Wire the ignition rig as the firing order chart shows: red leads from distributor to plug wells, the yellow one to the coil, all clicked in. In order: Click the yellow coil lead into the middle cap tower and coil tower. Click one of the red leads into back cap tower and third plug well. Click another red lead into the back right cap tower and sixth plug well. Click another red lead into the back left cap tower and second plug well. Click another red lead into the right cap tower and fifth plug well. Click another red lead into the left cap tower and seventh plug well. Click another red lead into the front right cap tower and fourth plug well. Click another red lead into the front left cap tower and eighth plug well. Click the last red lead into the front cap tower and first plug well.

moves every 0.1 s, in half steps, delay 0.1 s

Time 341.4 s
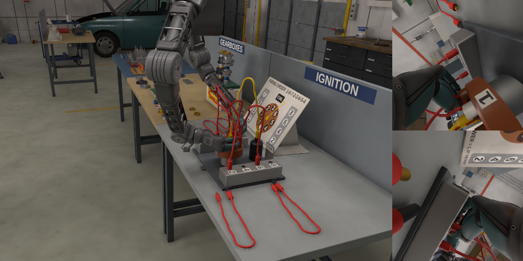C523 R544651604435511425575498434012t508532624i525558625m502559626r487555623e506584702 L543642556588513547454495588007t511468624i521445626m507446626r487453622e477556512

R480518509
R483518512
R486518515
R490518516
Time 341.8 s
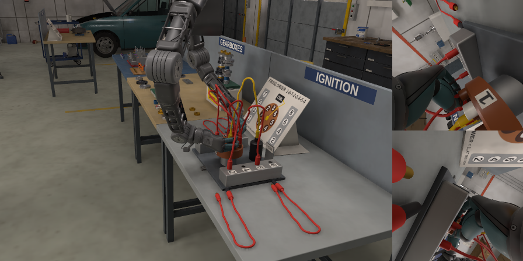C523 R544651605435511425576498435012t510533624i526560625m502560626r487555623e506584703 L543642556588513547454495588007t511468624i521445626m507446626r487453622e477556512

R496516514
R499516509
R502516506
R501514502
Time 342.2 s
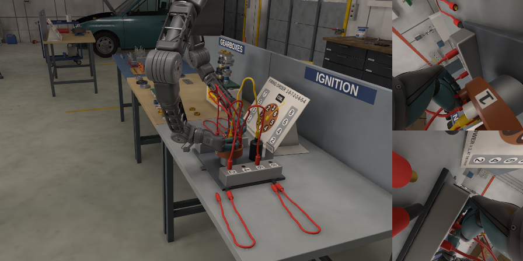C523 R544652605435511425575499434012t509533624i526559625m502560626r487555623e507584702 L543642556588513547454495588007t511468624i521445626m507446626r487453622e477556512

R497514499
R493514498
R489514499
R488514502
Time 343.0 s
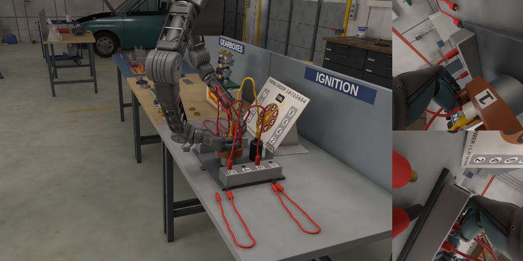C523 R544652604435512425576498435012t509532624i525558625m502559626r487555623e507584702 L543642556588513547454495588007t512468624i521445626m507446626r487453622e477555512

hold
R495506504t510537484i495480492r501496498
R498500501t508529489i495485494m502491495r500500499
R498494501t506510497i496496498m501500498r500506499
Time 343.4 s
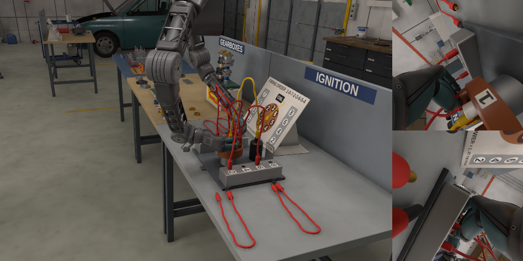C523 R544652604435512425575499434012t510532624i526558625m503559626r487555623e507584702 L543642556588513547454495588007t511468624i521445626m507446626r487453622e477556512

R498490501t505497500i495507500m500507499r501508499
Rt505495500i497507500m501507499r501511499
R499494498t504494501i498507500m501506500
Rt502495500i499504500m501502500
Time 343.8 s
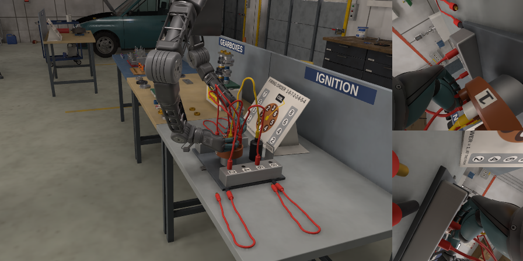C523 R544650604435512425575500434024t515528624i521566625m504567625r488566622e506584704 L543642556588513547454495588007t512468624i521445626m507446626r487453622e477556512

Rt500499500i500501500
Ri500499500
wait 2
Rt500505500i500495500m500495500r500495500
R499502503
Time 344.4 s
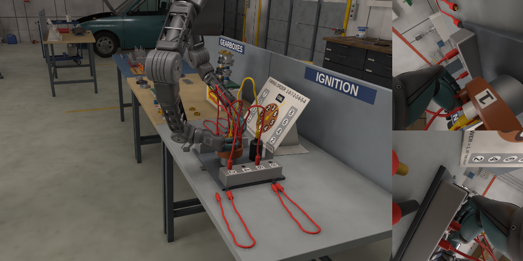C523 R544650604435512425575500434024t515527624i521566625m504566625r488567622e506584704 L543642556588513547454495588007t512468624i521445626m507446626r487453622e477556512

Ri500495500m500495500r500495500
Rt500504500i500494500m500495500r500495500
Rt499500500i500498500m500499500r500494500
Rt501509497i500494498m500498499
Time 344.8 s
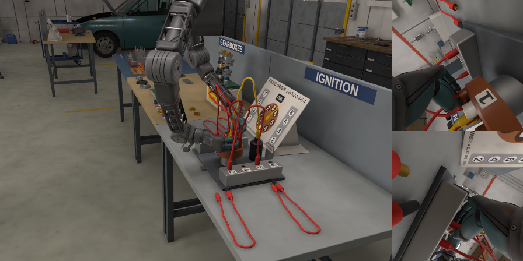C523 R544651605435512425575500434017t515530625i521561626m504562626r488559622e506584704 L543642556588513547454495588007t512468624i521445626m507446626r487453622e477556512

Rt502520493i500490496m500495497
Rt503527489i499486494m500493496
Ri499485494m500492497r500499500
Rt504532486i499481492m500490496
R500504500t504533485i500480492
R500506500t504534484i500479491m501489495r500499500
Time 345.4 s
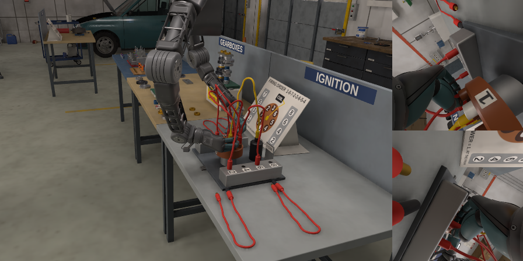C523 R544651605435512425575500434013t515533624i521561625m503561625r488557622e506584704 L543642556588513547454495589007t512468624i521445626m507446626r487453622e477556512

R500510500r500498500
R499514503
R499516504
R497518505
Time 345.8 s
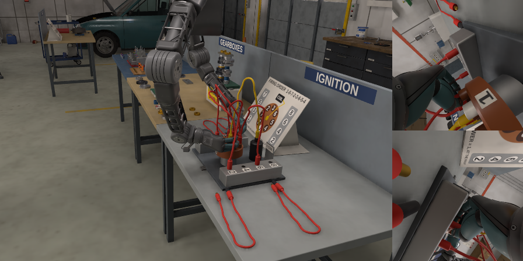C523 R544651604435511425575499434013t514533624i524559625m504561625r488556622e507584702 L543642556588513547454495588007t512468624i521445626m507446626r487453622e477556512

R497518505
R497518505
R497520505
hold
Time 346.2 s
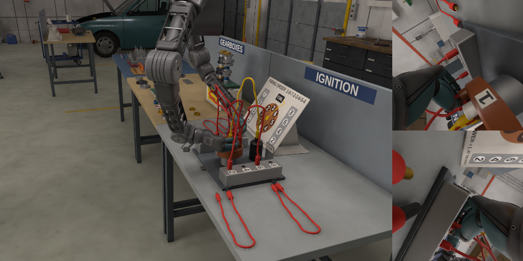C523 R544651604435511425575498434013t513532624i524559625m504561625r488556622e507584702 L543642556588513547454495589007t512468624i521445626m507446626r487453622e477556512

hold
Rt507536483i496480492m501488496r500497499
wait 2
R495516504
R495518504
R493520504t507538483i495480492m500488495r500497499
R493524504
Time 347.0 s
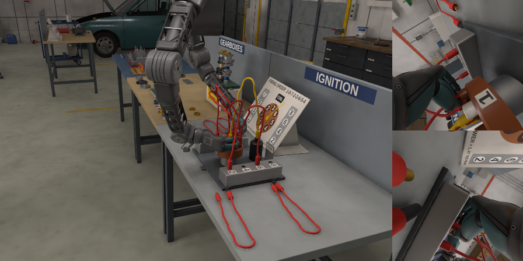C523 R544652604435511425575498434012t512532624i525558625m504560626r487556622e507584701 L543642556588513547454495589007t512468624i521445626m507446626r487453622e477556512

hold
Rt508539482i496479490m501487494r501496499
hold
R492516502
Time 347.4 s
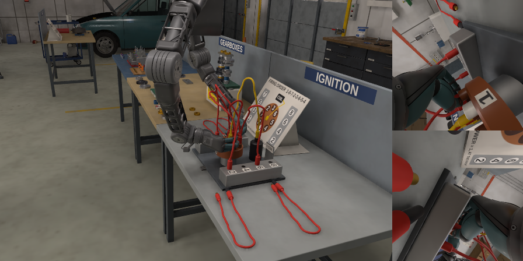C523 R544653604435511425575499434013t510532624i518559625m503560626r487555622e507584701 L543642556588513547454495588007t512468624i521445626m507446626r487453622e477556512

hold
hold
R494506502
R494502502
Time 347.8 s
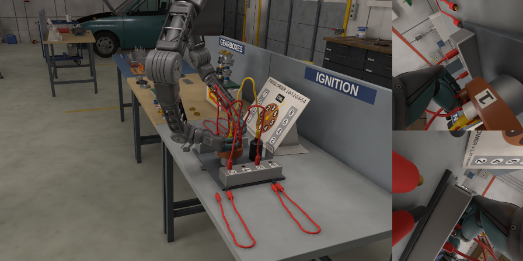C523 R544653605435512425575499434013t509532624i516559625m503560626r487555623e507584701 L543642556588513547454495588007t512468624i521445626m507446626r487453622e477556512

R496498501
R496496501
R497496499
hold
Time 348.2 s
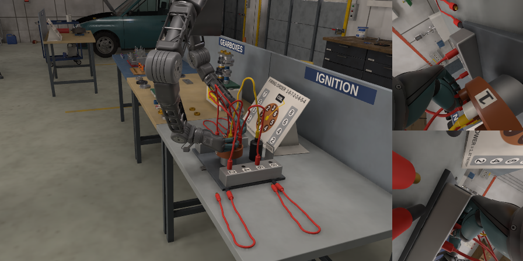C523 R544653605435513425575500434013t511532624i517559625m504560626r488554622e507584702 L543642556588513547454495588007t512468624i521445626m507446626r487453622e477556512

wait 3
R497496497
hold
hold
Rt508537484i503478491 Lt507464484i499523489
R499496498t507528489i503483493m501492496r500502500 Lt506471489i499516493m498508495r501499499
Rt505509497i504497498m500502498r500509500 Lt504490497i500498499m498496498r500489500
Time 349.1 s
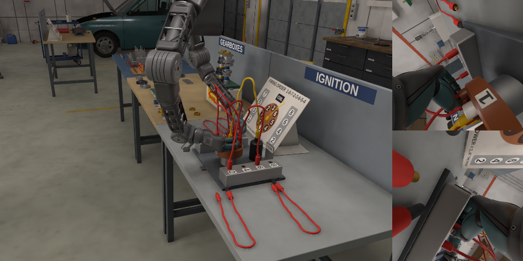C523 R544653605435513425575500434013t511532624i517559625m504560626r488554622e507584702 L543642556588513547454495588007t512468624i520445626m507446626r487453622e477555512

Rt504495500i503508500m500508499r500513499 L495502497t503504500i501491499m499491500r500482501
Rt503493500i501509500m500508500 Lt504506500i502489499m499488499r500487500
Rt502492500i501509500m500507500r500507500 Lt504507501i502490499m499489500r501490500
Ri501504500m500503500r500503500 Lt503505501i501494500m499494500r501495499
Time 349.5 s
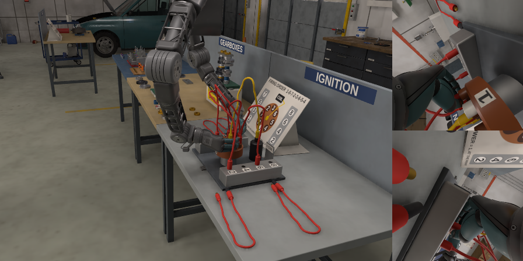C523 R544652604435512425575500434025t515527624i521567625m504567625r488567621e507584702 L542642556588513546454495589021t514472624i521435625m504436625r487437622e477555512

Rt500499500 Lt501501500i500499500m500499500
Ri500499500 Lt500499500
R501500504 L497500499t499498500
R504498507 L495498497t499499500
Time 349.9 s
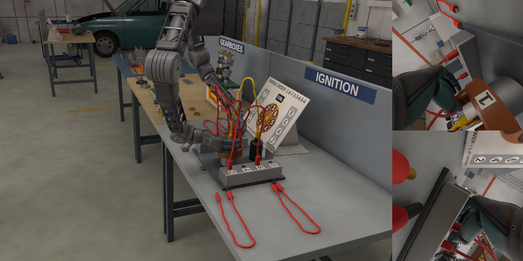C523 R544652605435512425575500434029t515525624i521569625m504569625r488569622e507584703 L542642556588513546454495589026t516474625i521433625m504433625r488433621e476555512

R511496513 L487496494i500501500
R516494518 L478492490
R519490525501502497500 L460490488
R518486530502504493500 L445486493
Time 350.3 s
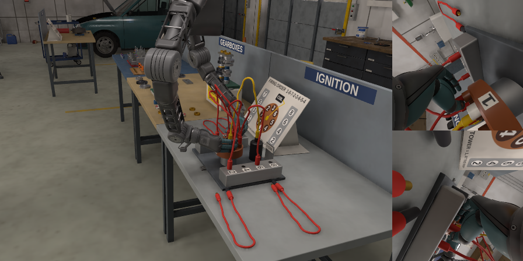C523 R547651608435513425575500434029t515525624i521569625m504569625r488569622e508583705 L538641554587514546454495589025t515473624i521433625m504433625r488433621e475553511

R519480532503508484500 L432482503499500503500
R518474530504512473500 L428482517496498506500
R518474528506516467500 L432484531490494509500
R516476524507518464500 L442488540485490513500
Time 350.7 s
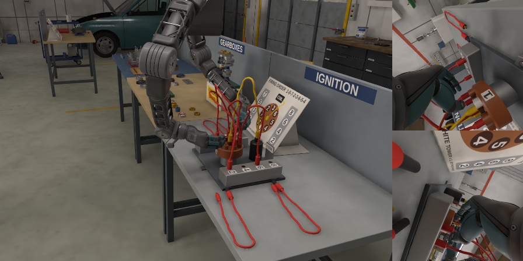C523 R550646614432526431569490428029t515525624i521569625m504569625r488569622e509582713 L524638557586518547452496588025t515473624i521433625m504433625r488433621e472550510

R515480520508520466500 L450492548482488516500
R514480517508522466500 L458496552483488518500
R511482513508522466500 L466498557483488518500
R510484511508524466500 L473500559482486516500
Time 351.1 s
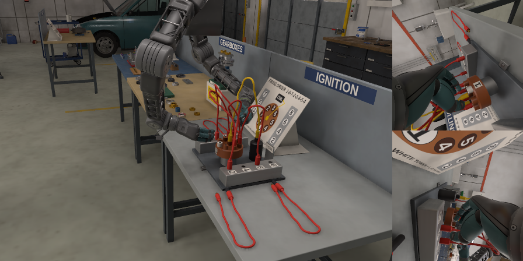C523 R553643618432547443554479418029t515525624i521569625m504569625r488569622e514579719 L514637567579534551446501584025t515473624i521433625m504433625r488433621e469549510

R509486510508524468500 L476502562482484516500
R511486509509526470500 L481504565482482516500
R509488508509526470500 L486506568481482519500e484512516
R508488506509528470500 L491508568480480517500
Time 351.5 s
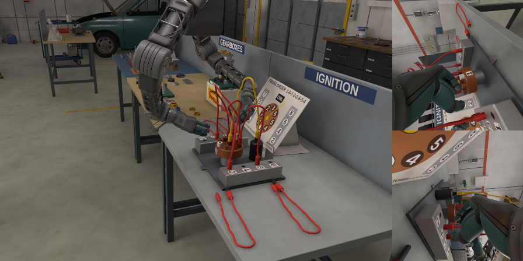C523 R555641621436564458533475409029t515525624i521569625m504569625r488569622e519576722 L510639580568550554436504577025t515473624i521433625m504433625r488433621e467551512

R506490504507528470500 L493508570480480517500
R508490504508528472500 L496510571480480515500
R505492503508530472500 L500510571480478515500
R507492502508530472500 L503512573480476515500
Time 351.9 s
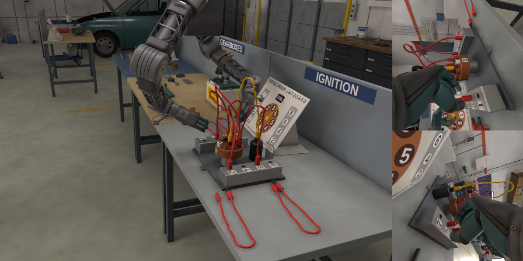C523 R556640623445580477506476403029t515525624i521569625m504569625r488569622e525573723 L508642596552566554424507564025t515473624i521433625m504433625r488433621e464555517

R507494502506532475500 L507512573478476516500
R507494502506532475500 L507514573477476514500
R505494503507534477500 L512514574477476514500
R503496501505534477500 L513514573477474514500
